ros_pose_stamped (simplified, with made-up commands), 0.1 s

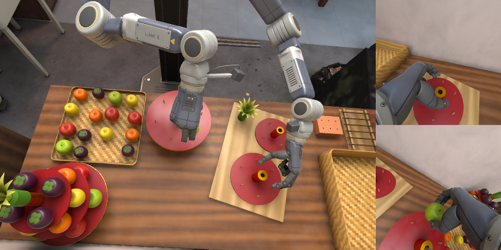R 596 121 238, 0 0 -100, 99 -14 0, 45, tips 15 16 124, 24 76 125, 6 76 125, -10 43 56, -22 42 51. L 695 400 121, 33 -55 -76, -86 -51 0, 70, tips 15 -4 125, 24 -89 126, 7 -89 125, -10 -41 66, -22 -39 60. Base. Camera 820 94 809, -37 3 -93, -6 100 6
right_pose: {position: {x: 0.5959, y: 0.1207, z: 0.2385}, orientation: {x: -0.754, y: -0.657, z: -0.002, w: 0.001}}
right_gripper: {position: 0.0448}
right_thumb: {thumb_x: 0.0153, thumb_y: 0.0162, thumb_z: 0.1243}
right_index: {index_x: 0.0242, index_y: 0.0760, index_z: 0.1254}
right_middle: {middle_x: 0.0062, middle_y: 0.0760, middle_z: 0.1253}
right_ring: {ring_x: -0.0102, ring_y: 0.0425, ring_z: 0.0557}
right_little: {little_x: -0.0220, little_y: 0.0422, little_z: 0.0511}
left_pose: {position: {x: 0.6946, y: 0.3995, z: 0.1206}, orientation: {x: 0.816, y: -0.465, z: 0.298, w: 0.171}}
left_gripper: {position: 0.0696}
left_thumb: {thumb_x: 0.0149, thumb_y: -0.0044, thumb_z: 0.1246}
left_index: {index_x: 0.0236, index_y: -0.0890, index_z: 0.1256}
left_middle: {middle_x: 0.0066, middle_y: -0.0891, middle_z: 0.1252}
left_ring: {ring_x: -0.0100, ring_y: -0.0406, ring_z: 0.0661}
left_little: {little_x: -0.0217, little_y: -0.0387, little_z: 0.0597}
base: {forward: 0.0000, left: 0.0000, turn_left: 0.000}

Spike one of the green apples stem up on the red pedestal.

right_pose: {position: {x: 0.5519, y: 0.1466, z: 0.2473}, orientation: {x: -0.749, y: -0.663, z: -0.001, w: 0.001}}
right_gripper: {position: 0.0301}
right_thumb: {thumb_x: 0.0165, thumb_y: 0.0438, thumb_z: 0.1182}
right_index: {index_x: 0.0229, index_y: 0.0625, index_z: 0.1234}
right_middle: {middle_x: 0.0059, middle_y: 0.0614, middle_z: 0.1211}
right_ring: {ring_x: -0.0107, ring_y: 0.0421, ring_z: 0.0562}
right_little: {little_x: -0.0214, little_y: 0.0413, little_z: 0.0516}
left_pose: {position: {x: 0.6945, y: 0.3988, z: 0.1211}, orientation: {x: 0.816, y: -0.465, z: 0.297, w: 0.170}}
left_gripper: {position: 0.0694}
left_thumb: {thumb_x: 0.0150, thumb_y: -0.0038, thumb_z: 0.1247}
left_index: {index_x: 0.0234, index_y: -0.0887, index_z: 0.1255}
left_middle: {middle_x: 0.0065, middle_y: -0.0887, middle_z: 0.1252}
left_ring: {ring_x: -0.0101, ring_y: -0.0405, ring_z: 0.0657}
left_little: {little_x: -0.0214, little_y: -0.0386, little_z: 0.0597}
